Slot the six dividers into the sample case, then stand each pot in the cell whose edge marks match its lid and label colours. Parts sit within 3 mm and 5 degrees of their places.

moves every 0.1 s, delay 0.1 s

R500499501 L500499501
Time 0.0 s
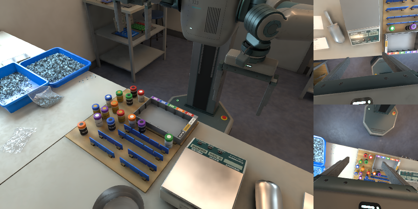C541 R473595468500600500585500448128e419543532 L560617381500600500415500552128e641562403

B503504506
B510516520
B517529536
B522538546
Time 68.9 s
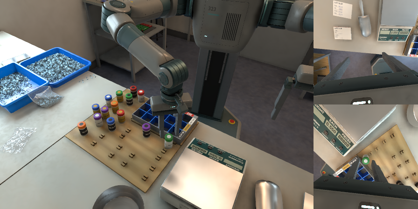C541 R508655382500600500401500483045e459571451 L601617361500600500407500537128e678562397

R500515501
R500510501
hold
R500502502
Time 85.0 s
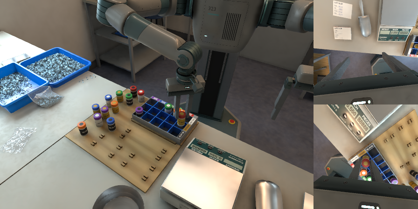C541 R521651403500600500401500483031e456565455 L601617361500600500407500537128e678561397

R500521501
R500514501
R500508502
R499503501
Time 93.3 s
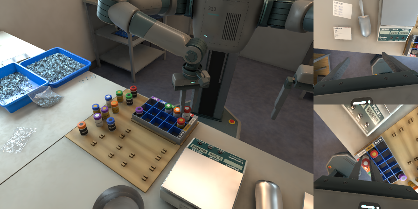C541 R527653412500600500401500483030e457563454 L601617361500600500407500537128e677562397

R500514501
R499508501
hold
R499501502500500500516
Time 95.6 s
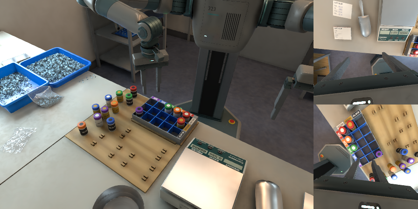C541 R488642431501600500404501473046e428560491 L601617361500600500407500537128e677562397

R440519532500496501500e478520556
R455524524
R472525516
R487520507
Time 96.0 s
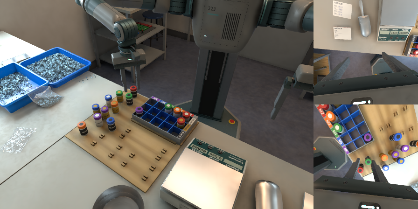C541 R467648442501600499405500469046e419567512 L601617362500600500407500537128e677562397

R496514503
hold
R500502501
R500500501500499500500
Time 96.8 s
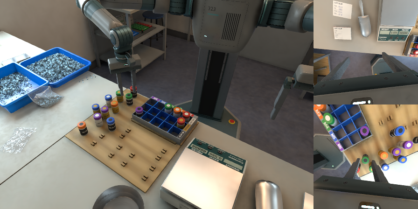C541 R463654444500600500405500468046e418570515 L601617361500600500407500537128e677562397

R501514501
R501518501
R501515500
R501510500
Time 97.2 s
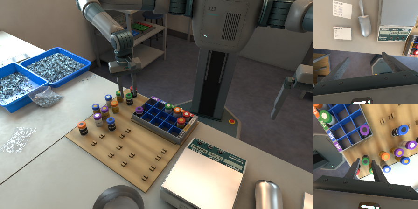C541 R464658444500600500405500468046e418572514 L601617361500600500407500537128e677562397

R500506501
hold
hold
hold
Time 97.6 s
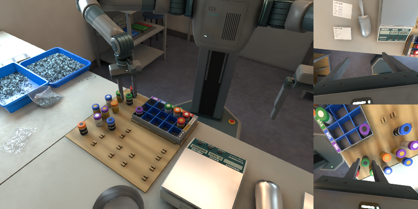C541 R463661444500600500405500468046e418573513 L601617361500600500407500537128e677562397

hold
hold
R502499500
hold
R502499500
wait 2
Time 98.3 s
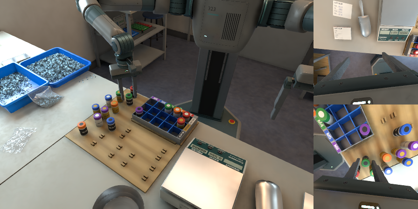C541 R464661444500600500405500468046e418573513 L601617361500600500407500537128e677562397

hold
R501499501500501500460
R501499501500501500460
R501499501500500500460
R500499501500500500490
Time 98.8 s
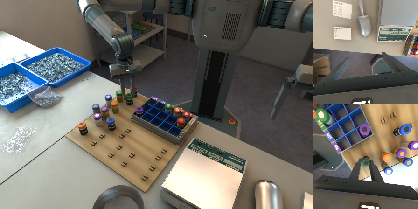C541 R464661444500600500405500468031e418573513 L601617361500600500407500537128e677562397

R501492500500500500490
R501479500500500500490e501488500
R506463494
R514452485500502500500
R525452473500504500500
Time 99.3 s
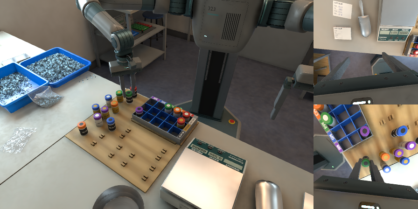C541 R464655443500600500405500468031e419570513 L601617361500600500407500537128e677562397

R535461461500505500500
R542475453500506500500e527480438
R546487448500507500500e532485433
R547497447500507500500e535491434
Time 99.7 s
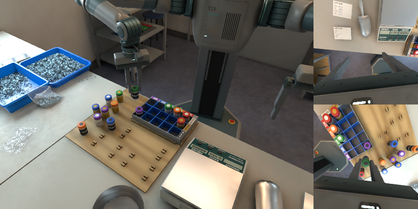C541 R475642431500600500404500473031e424562499 L601617361500600500407500537128e677562397

R547504448499507500500e538497436
R542512453499506500500
R534520462
R523523475499502500500
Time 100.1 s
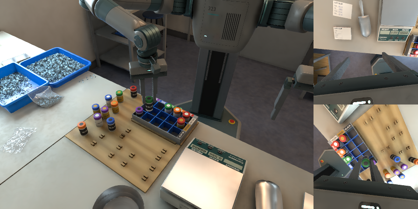C541 R490642413500600501402500482031e436560477 L601617361500600500407500537128e677561397

R511521488
R503514497
R500507501
hold
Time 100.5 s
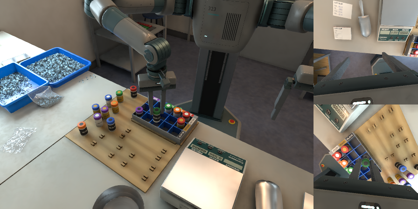C541 R496649406500600501401500483031e441564469 L601617361500600500407500537128e677561397

hold
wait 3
R499499501
hold
R499499501
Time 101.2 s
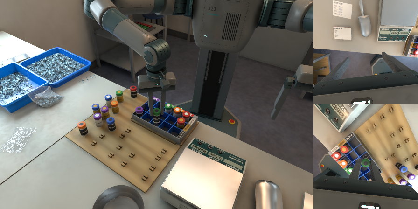C541 R496650406500600500401500483031e441564469 L601617361500600500407500537128e678561397

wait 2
R500510501
R500520501
R500525501
R500521501
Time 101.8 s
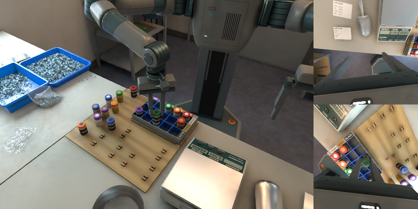C541 R496653407500600500401500483031e441566469 L601617361500600500407500537128e677562397

R500514501499500500500
R500508501
hold
R500501501500500500515
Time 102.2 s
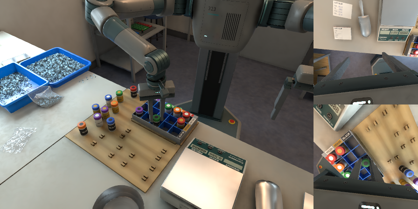C541 R496659406500600500401500483031e441570468 L601617361500600500407500537128e677561397

hold
hold
hold
hold
hold
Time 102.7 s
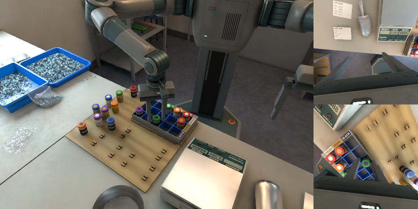C541 R496660406500600500401500483046e441570468 L601617361500600500407500537128e677561397

R500486501
R498473501
R488463500
R474465500e491483515
R456475499e485489522
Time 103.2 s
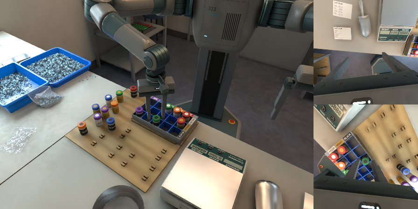C541 R495653406500600500401500483046e441566470 L601617361500600500407500537128e677561397

R441486499e482497525
R432497498e480505527
R429503498
R430507498
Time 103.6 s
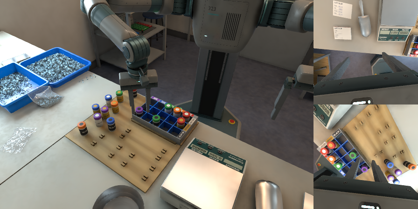C541 R477647405500600500401500483046e435564478 L601617361500600500407500537128e677562397

R434510498
R446511499
R461512499
R478511500
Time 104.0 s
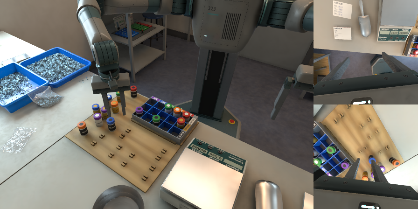C541 R454650405501600500401501483046e430568485 L601617361500600500407500537128e678561397

R490509500
hold
hold
R501500501
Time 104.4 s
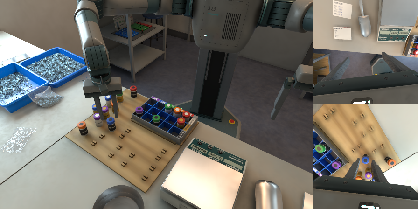C541 R449654404500600500401500483046e429570486 L601617361500600500407500537128e678561397

hold
hold
R500499501
R500503501
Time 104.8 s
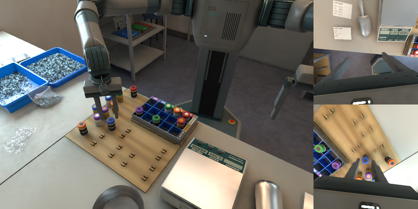C541 R449654404500600500401500483046e429571486 L601617361500600500407500537128e677561397

R500511501
R501516501
R501517501
R501513501
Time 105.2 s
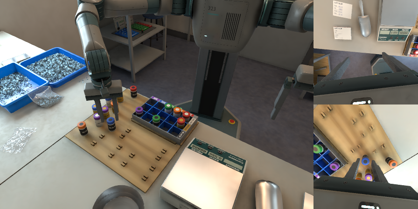C541 R449658404500600500401500483046e429572486 L601617361500600500407500537128e677561397

R500507501
R500503501
hold
hold
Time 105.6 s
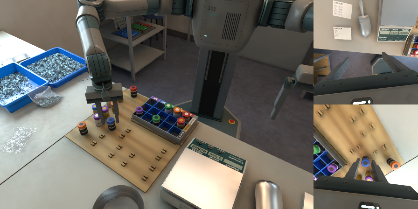C541 R449661404500600500401500483046e429574485 L601617361500600500407500537128e677561397

hold
R501499501500500500460
R501499501500500500460
R500499501500500500469
hold
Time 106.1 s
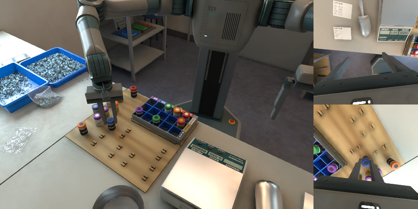C541 R449661404500600500401500483030e429574485 L601617361500600500407500537128e677561397

R500497501
R500485501e502491498
R502470501
R508454502
R517447505
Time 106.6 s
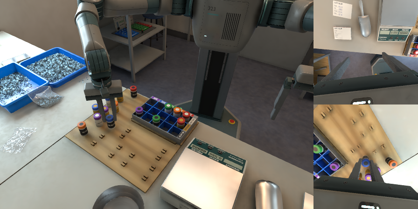C541 R449655404500600500401500483030e429571486 L601617361500600500407500537128e677561397

R535454509
R553466514
R566477517e510482489
R570483518e512483486
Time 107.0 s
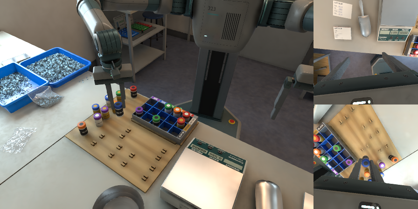C541 R462641407499600500401499483030e430564487 L601617361500600500407500537128e678561397

R566493517
R557505515
R539521510
R521533506
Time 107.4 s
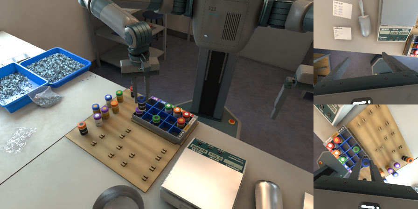C541 R483639412499600500401499483030e434559482 L601617361500600500407500537128e677562397

R507533503
R502524502
R500512502
hold
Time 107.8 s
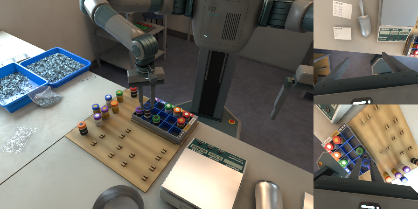C541 R486649413500600500401500483030e434564478 L601617361500600500407500537128e677561397

R500501501
hold
hold
hold
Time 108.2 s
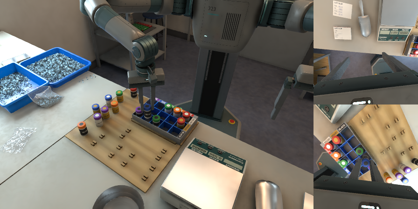C541 R486650413500600500401500483030e434565478 L601617361500600500407500537128e677561397

R500509501
R500519500
R500525500e501513495
R500522500e501510496
R501514501
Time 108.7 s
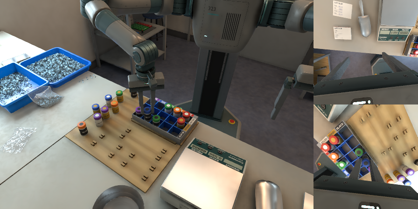C541 R486656413500600500401500483030e434568477 L601617361500600500407500537128e677562397

R501508502
hold
R500501501499500500515
hold
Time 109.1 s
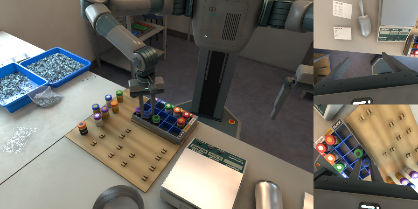C541 R486660413500600500401500483030e435569477 L601617361500600500407500537128e677562397

hold
hold
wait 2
R500485501
R498470502
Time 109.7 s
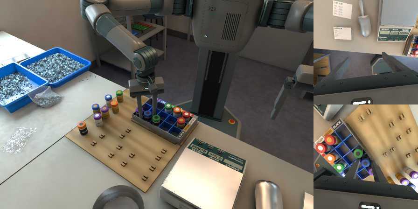C541 R486660413500600499401500483045e434569477 L601617361500600500407500537128e677562397

R490454506500501500500
R478448512501503500500
R461455519500505500500e483482535
R448470526500507500500e478489545
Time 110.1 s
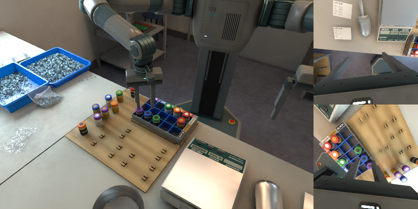C541 R483647414500600499401500485045e433563482 L601617361500600500407500537128e677562397

R439486530500507500500e475499551
R436499532501508500500e477506550
R440513530501507500500
R448526526501506500500
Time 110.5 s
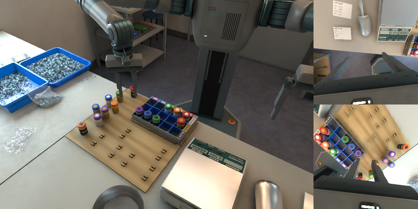C541 R464640424500600499400500493045e424561499 L601617361500600500407500537128e677561397

R464532518500504500500
R479531510
R492523504
R498515502
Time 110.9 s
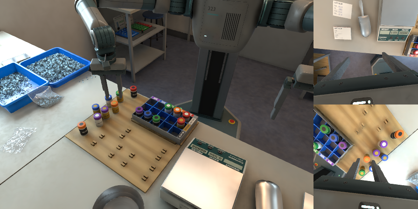C541 R450650431501600500400501498045e420568510 L601617361500600500407500537128e677562397

hold
hold
hold
hold
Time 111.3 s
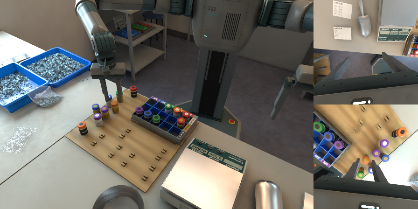C541 R449654431500600500400500499045e420570510 L601617361500600500407500537128e677562397

hold
R501499500
R502499500
hold
R501499500
hold
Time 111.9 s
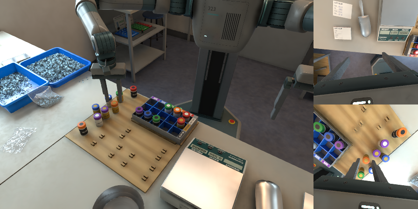C541 R449654431500600500400500499045e420570510 L601617361500600500407500537128e677562397

hold
R500507500
R500515500
R500518500
R501515501
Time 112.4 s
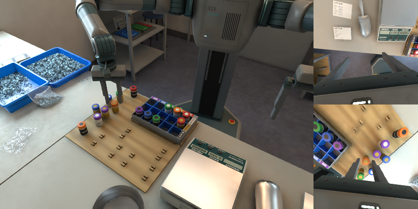C541 R449657430500600500400500499045e420571509 L601617361500600500407500537128e677562397

R501510501
R501505501
hold
hold
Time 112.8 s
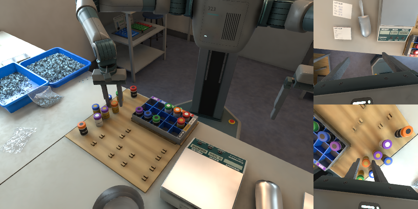C541 R449661430500600500400500499045e420573508 L601617361500600500407500537128e677562397

hold
R500500501500501500460
R500499501500501500460
R500499501500500500460
hold
